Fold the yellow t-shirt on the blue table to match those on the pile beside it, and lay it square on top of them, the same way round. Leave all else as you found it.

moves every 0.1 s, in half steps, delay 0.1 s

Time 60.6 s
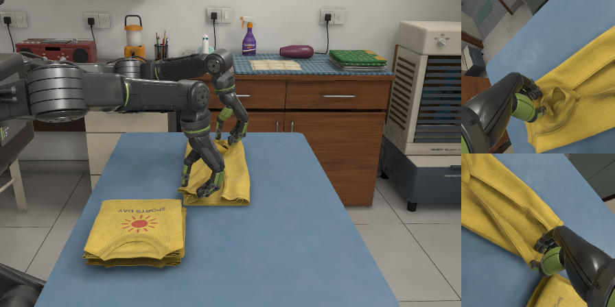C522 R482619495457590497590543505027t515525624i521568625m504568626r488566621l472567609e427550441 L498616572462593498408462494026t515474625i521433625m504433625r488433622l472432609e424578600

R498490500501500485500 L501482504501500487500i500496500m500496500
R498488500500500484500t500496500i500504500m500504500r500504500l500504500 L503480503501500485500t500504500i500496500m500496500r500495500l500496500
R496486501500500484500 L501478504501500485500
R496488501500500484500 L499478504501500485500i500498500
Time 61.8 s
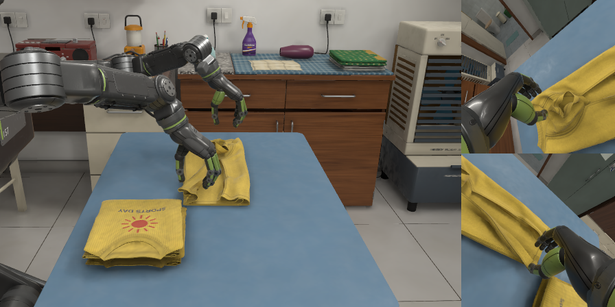C522 R482615496489599500599511505040t515519624i521575625m504575625r488574621l472577609e421543433 L498603575491600500401491494040t515480625i521426625m504426625r488425622l472423610e418577614

R495496503502500489500 L492480508500500492500
R495496503502500491500 L491480506500500492500
R496496499500500492500 L493482504501500494500
R496498499499500494500 L495486503501502496500
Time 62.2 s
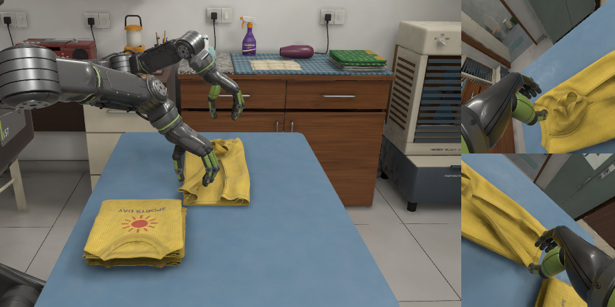C522 R481614497497600500600503505040t515519624i521575625m504575625r488574621l472577609e420542432 L497599577498600500400498494040t515480625i521426625m504426625r488425622l472423610e415577618

hold
hold
hold
R496500499500500498500 L484500493
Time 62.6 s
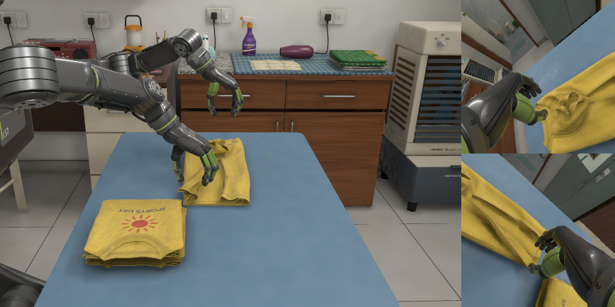C522 R481614497499600500600501505040t515519624i521575625m504575625r488574621l472577609e420542432 L496598577500600500400500494040t515480625i521426625m504426625r488425622l472423610e415577619

R492500500 L471504488500500502500e494498510
R490498500501500496500 L462506488
R490498500501500496500 L458506487499500504500
R488502501501500496500 L455508484
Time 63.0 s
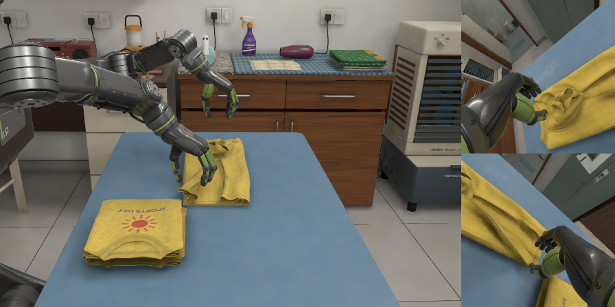C522 R480614497501600500600499506040t515519624i521575625m504575625r488574621l472577609e420541431 L491599575499600501400499494040t515480625i521426625m504426625r488425622l472423610e413577621

R490502500501500496500 L455508484499500504500
R488502501501500494500 L453510484499500506500
R488502501501500494500 L455512484499500506500
R488502501501500494500 L457514483499500506500
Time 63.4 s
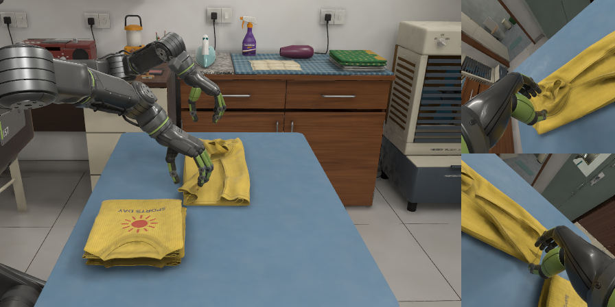C522 R478615497505600500600495506040t515519624i521575625m504575625r488574621l472577609e419541430 L482601572496600500400496494040t515480625i521426625m504426625r488425622l472423610e411579624

R490502500501500494500 L462514486499500506500
R492504500501500494500 L473514488499500506500
R494506501501500494500 L480518492499500506500
R496508501500500492500 L490522494500500508500
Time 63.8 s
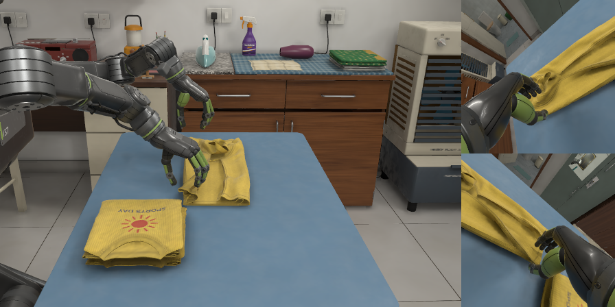C522 R476616497509600501599490506040t515519624i521575625m504575625r488574621l472577609e419542429 L474605569492600499401492494040t515480625i521426625m504426625r488425622l472423610e410581625

R498508500500500492500 L499524496500500508500
R500510498500500492500 L505528497500500508500
R500510498500500492500 L507530494500500510500
R500508498500500492500 L509526494500500510500
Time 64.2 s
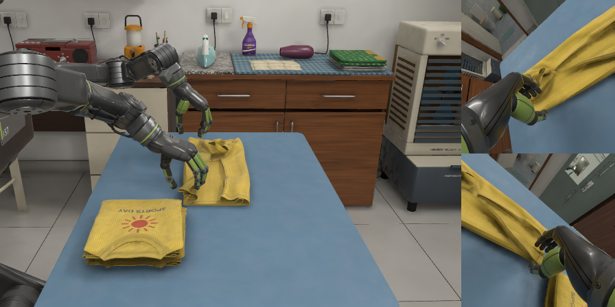C522 R476618498515599501599485506040t515519624i521575625m504575625r488574621l472577609e420544429 L473611568486599499401486494040t515480625i521426625m504426625r488425622l472423610e410583624

R500506500501500494500 L509518496500500508500
R504502501501500496500 L511508495
R508500500 L516502496e506492492
R513498501 L520498497500500500500e508492490
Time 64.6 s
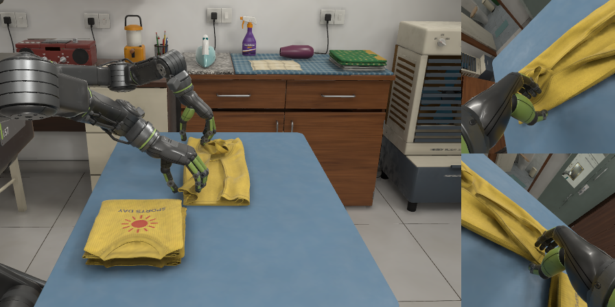C522 R477620497520598501598480506040t515519624i521575625m504575625r488574621l472577609e420546429 L475615567479598499402479494040t515480625i521426625m504426625r488425622l472423610e413584621

R517498502 L522498499
R521498501 L527500500
R525498500 L531498501
R527498502 L533498501
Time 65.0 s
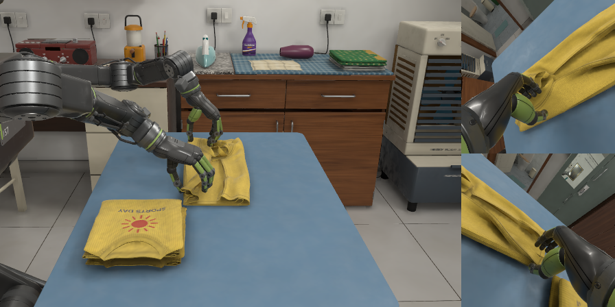C522 R481620498520598501598480506040t515519624i521575625m504575625r488574621l472577609e421546430 L481616567479598499402479494040t515480625i521426625m504426625r488425622l472423610e415583618

R527498502 L535498502
R527496502 L538498504
R529496502 L536498504
R529498500 L533498503
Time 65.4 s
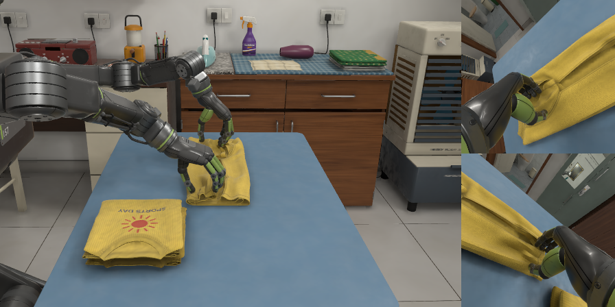C522 R488620498520598501598480506040t515519625i521575625m504575625r488574621l472577609e423547432 L489616567479598499402479494040t515480625i521426625m504426625r488425622l472423610e418582613

R527500500 L533498503
R525498502e508502517 L531498503
R523498503e506498517 L530498503
R521496501 L526498504
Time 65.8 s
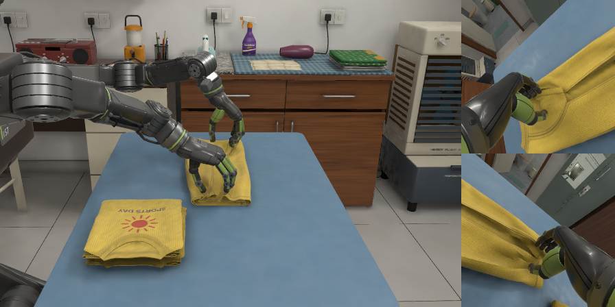C522 R494620498520598501598480506040t515519625i521575625m504575625r488574621l472577609e424548435 L497616568479598499402479494040t515480625i521426625m504426625r488425622l472423610e421581608

R516496500 L521498501
R515498501 L518496500
R513496501 L516494500502500498500
R508494500 L515490501501500496500
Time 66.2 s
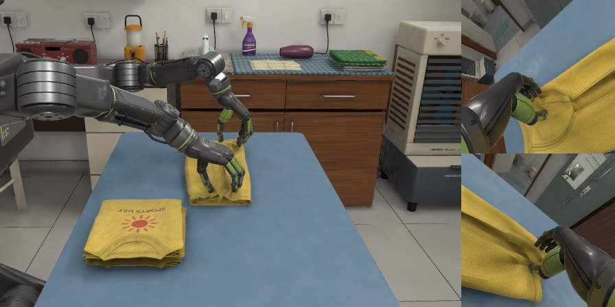C522 R498620499520598501598480506040t515519625i521575625m504575625r488574621l472577609e425548437 L502616568479598499402479494040t515480625i521426625m504426625r488425622l472423610e423580603

R508492500 L511488502
R506490501 L508486500
R506490501 L508486500500500498500
R506490501 L508488500
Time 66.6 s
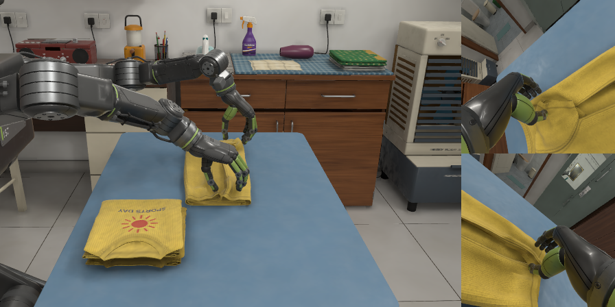C522 R501619499520598501598480506040t515519625i521575625m504575625r488574621l472577609e425548438 L505614569481598499402481494040t515480625i521426625m504426625r488425622l472423610e424578601

R504490501 L506488501502500498500
R502490502 L504488499
R502492500 L502490502500500498500
hold
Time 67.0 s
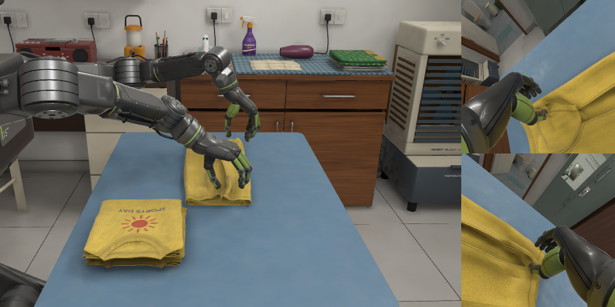C522 R502617499520598501598480506040t515519625i521575625m504575625r488574621l472577609e425548438 L507612569482598499402482494040t515480625i521426625m504426625r488425622l472423610e424576599

hold
hold
R498494500 L498494500e500488500
R498482500e503484503 L498482500e500478500
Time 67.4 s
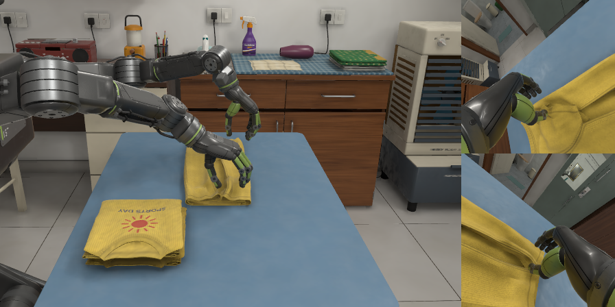C522 R502617499520598501598480506040t515519625i521575625m504575625r488574621l472577609e425547438 L508611569482598499402482494040t515480625i521426625m504426625r488425622l472423610e424576599

R498466500e503468503 L498464500e502468498
R498452500e500458502 L498452498e501458496
R498444498e498454502 L498446498e501452496
R498450498e500460502 L498452500e501458496
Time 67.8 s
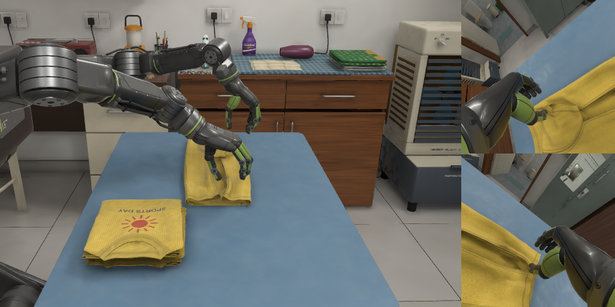C522 R502611499520598501598480506040t515519625i521575625m504575625r488574621l472577609e425541439 L508605569482598499402482494040t515480625i521426625m504426625r488425622l472423610e424569599

R498458498e502464502 L498456500e501462496
R498460500e503462503 L498458500e501460496
R498460500e503462503 L498460500e502460498
R498470500e505468505 L498470500e500466500
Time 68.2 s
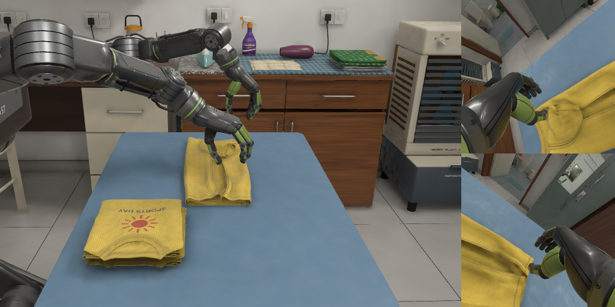C522 R503601499520598501598480506040t515519625i521575625m504575625r488574621l472577609e425532438 L508595569482598499402482494040t515480625i521426625m504426625r488425622l472423610e424560599

hold
hold
hold
hold
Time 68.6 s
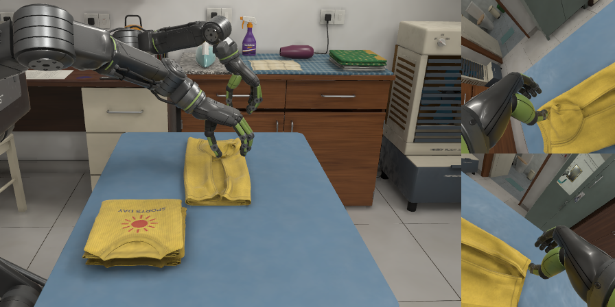C522 R503598499520598501598480506040t515519625i521575625m504575625r488574621l472577609e426527439 L508592569482598499402482494040t515480625i521426625m504426625r488425622l472423610e424556599

L496494499
B501500500
B508502499
B520504499
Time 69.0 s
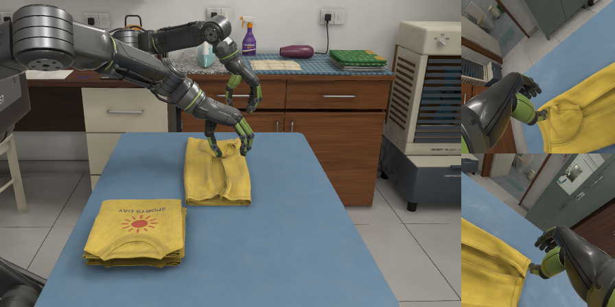C522 R503597499520598501598480506040t515519625i521575625m504575625r488574621l472577609e425527439 L508591569482598499402482494040t515480625i521426625m504426625r488425622l472423610e424556599

B532507498
B540509498
L505504503 B544510497
B542509497
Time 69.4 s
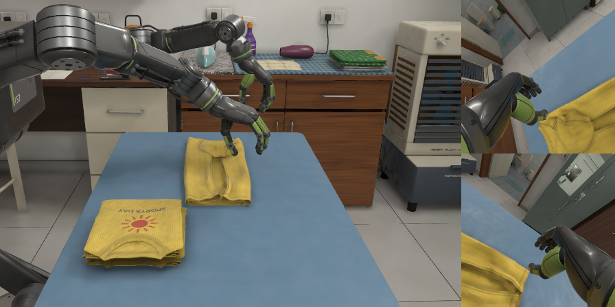C522 R514597501520598501598480505040t515519625i521575625m504575625r488574621l472577609e437528442 L520591571483598499402483495040t515480625i521426625m504426625r488425622l472423610e437556602

B536508497
B526506498
B513503499
hold
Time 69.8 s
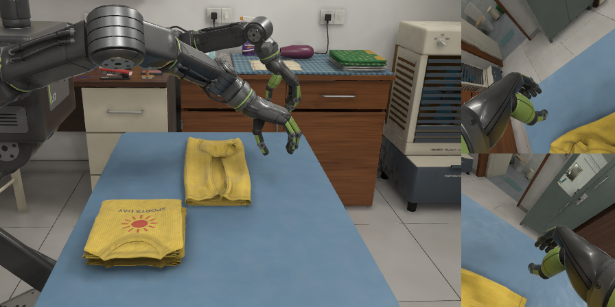C522 R531598505520598501598480504040t515519625i521575625m504575625r488574621l472577609e452527445 L537592575482598499402482496040t515480625i521426625m504426625r488425622l472423610e453556607

hold
hold
hold
hold
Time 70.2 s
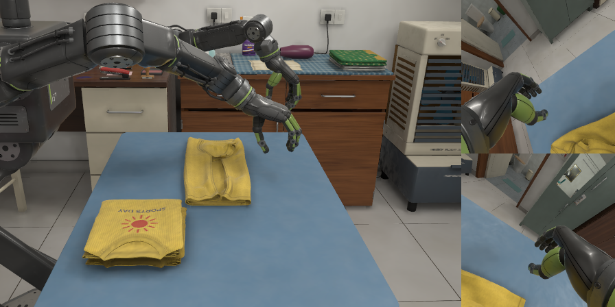C522 R530596505521598501598479504040t515519625i521575625m504575625r488574621l472577609e453527445 L536591574483598499402483496040t515480625i521426625m504426625r488425622l472423610e454556607

hold
hold
hold
R496498501
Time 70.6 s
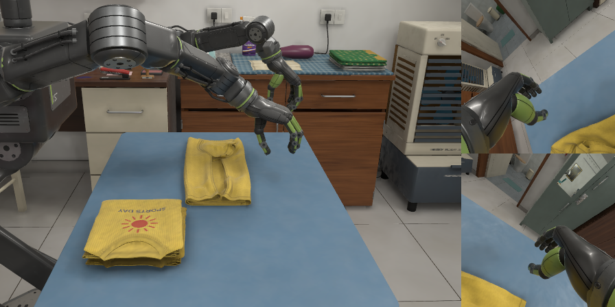C522 R531597505520598501598480504040t515519625i521575625m504575625r488574621l472577609e453527446 L537591574482598499402482496040t515480625i521426625m504426625r488425622l472423610e454556606

R497500503502500502500
R495502503505500503500
R491502506507502505500
R486506511512502508500 L498498498
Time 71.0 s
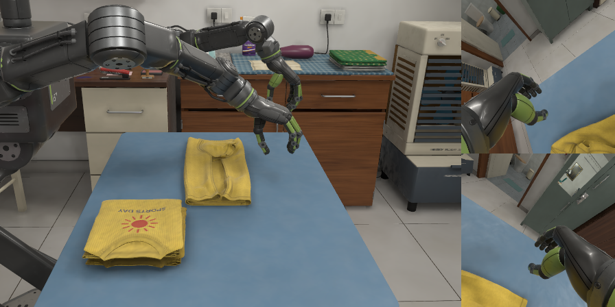C522 R530598505519598503598481504040t515519625i521575625m504575625r488574621l472577609e453528445 L537591575482598499402482496040t515480625i521426625m504426625r488425622l472423610e454556606

R481506517515504513500e500502500
R478508519520504514500e500500502
R475506524524506515500e500502498
R471506527527508518500e501506496
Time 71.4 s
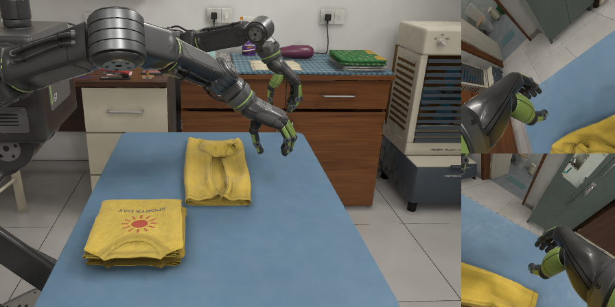C522 R527600509511598513599489500040t515519625i521575625m504575625r488574621l472577609e453528445 L537592574482598499402482496040t515480625i521426625m504426625r488425622l472423610e454556606

R468504532532508521500e501508494
R469500536534508523500e501510494
R466496541539510526500e500510492
R465490543541514527500e500510492
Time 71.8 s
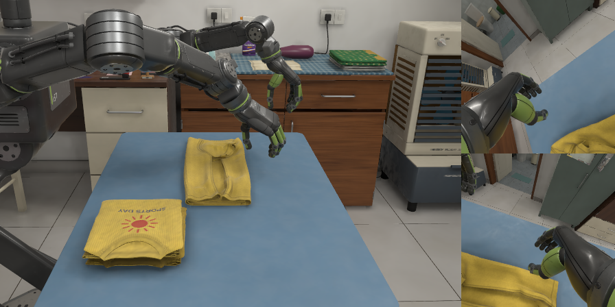C522 R520601517498593535600505493040t515519625i521575625m504575625r488574621l472577609e452529443 L537591574482598499402482496040t515480625i521426625m504426625r488425622l472423610e454556606

R467484545546516529500e500512492
R470476546548518532500e497510488
R471466546551520533500e497510488
R477458542553522533500e497512486
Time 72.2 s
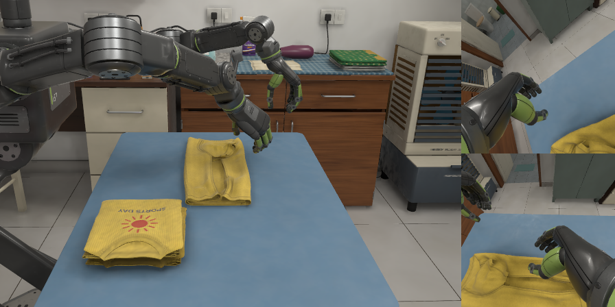C522 R513597528485574566594531487040t515519625i521575625m504575625r488574621l472577609e452531441 L537592574482598499402482496040t515480625i521426625m504426625r488425622l472423610e454556606

R483452541555524535500e496514484
R490446535556528536500e499516488
R498440529558530540500e496516484
R506438519558532540500e496518484
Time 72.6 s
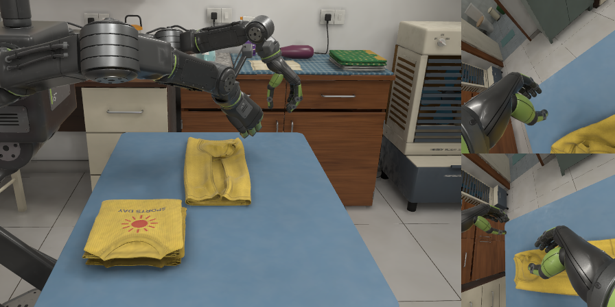C522 R509586537485536592580559490040t515519625i521575625m504575625r488574621l472577609e451533438 L537591574482598499402482496040t515480625i521426625m504426625r488425622l472423610e454555606

R517434511559536542500e496518484
R524436499559538544500e496518484
R532442487558540546500e494516483
R540448476556542547500e494516485
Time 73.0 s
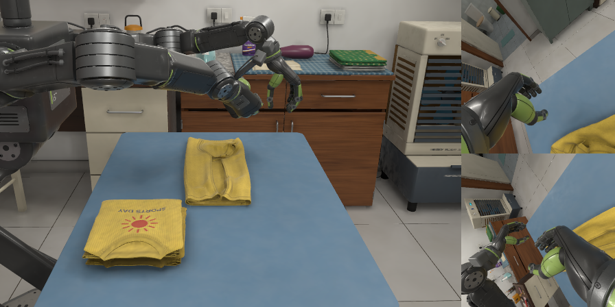C522 R514571540507491599556583504040t515519625i521575625m504575625r488574621l472577609e450535435 L537591574482598499402482496040t515480625i521426625m504426625r488425622l472423610e454555606

R544456467556542547500e494518485
R545466455554544549500
R545482447553546551500
R544494441552548556500
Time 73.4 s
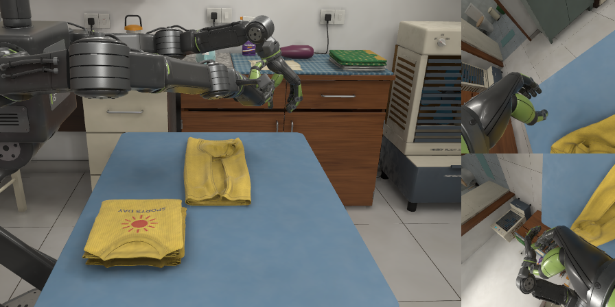C522 R525560532546462580529592527040t515519625i521575625m504575625r488574621l472577609e448538431 L537591574482598499402482496040t515480625i521426625m504426625r488425622l472423610e454556606

R539510436548546557500e493514485
R530522436544544556500e492520483
R522536435542544558500
R510544438540544558500e493508489
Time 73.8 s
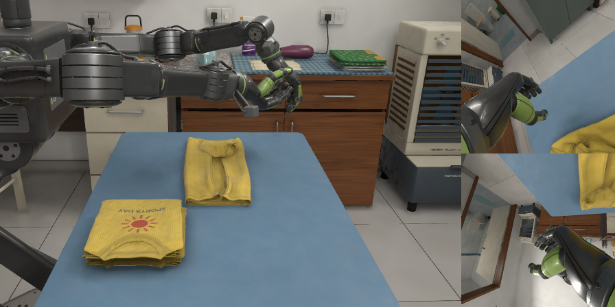C522 R536563516584467542506584555040t515519625i521575625m504575625r488574621l472577609e447541427 L537592574482598499402482496040t515480625i521426625m504426625r488425622l472423610e454556606

R499554441539544561500e493514487
R486560448534540560500e493512489
R475562454532538560500e491508488
R464562461530536561500e494508491
